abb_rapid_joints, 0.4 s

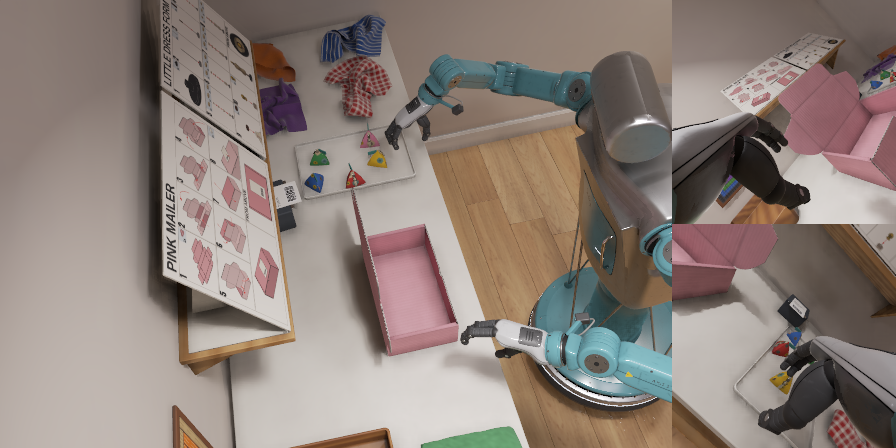R joints 47 55 -7 118 56 -93 23, 540 -357 886, 1 0 -100, 100 9 1, 66, tips 15 6 124, 21 88 125, 4 87 126. L joints 78 98 -55 131 72 -23 26, 527 309 992, 52 -24 -82, -74 35 -57, 66, tips 15 -7 125, 21 -87 126, 4 -87 125. Torso joints 158. Base. Camera 751 851 2213, 2 -59 -80, -98 14 -12
T_ROB_R: MoveAbsJ [47.1,55.3,-7.3,117.7,56.0,-93.1,22.8], vmax, fine, tool0;
T_ROB_R: g_MoveTo 66.0;
T_ROB_R: Set_thumb [14.7,6.5,124.2];
T_ROB_R: Set_index [21.0,87.6,125.5];
T_ROB_R: Set_middle [4.2,87.3,125.5];
T_ROB_L: MoveAbsJ [77.9,97.5,-55.4,131.4,72.2,-23.1,26.2], vmax, fine, tool0;
T_ROB_L: g_MoveTo 65.7;
T_ROB_L: Set_thumb [15.4,-6.6,124.7];
T_ROB_L: Set_index [21.2,-87.3,125.6];
T_ROB_L: Set_middle [4.2,-87.3,125.2];
Set_torso [157.8];
Set_base [0.0,0.0,0.0];

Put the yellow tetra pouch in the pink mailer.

T_ROB_R: MoveAbsJ [47.2,55.4,-7.2,118.1,56.1,-93.3,23.0], vmax, fine, tool0;
T_ROB_R: g_MoveTo 65.9;
T_ROB_R: Set_thumb [14.8,6.4,124.2];
T_ROB_R: Set_index [21.1,88.1,125.5];
T_ROB_R: Set_middle [4.2,87.8,125.6];
T_ROB_L: MoveAbsJ [77.9,98.0,-55.5,131.5,72.6,-22.7,25.9], vmax, fine, tool0;
T_ROB_L: g_MoveTo 66.2;
T_ROB_L: Set_thumb [15.5,-6.3,124.7];
T_ROB_L: Set_index [21.2,-87.5,125.6];
T_ROB_L: Set_middle [4.2,-87.5,125.2];
Set_base [76.0,-37.7,0.8];
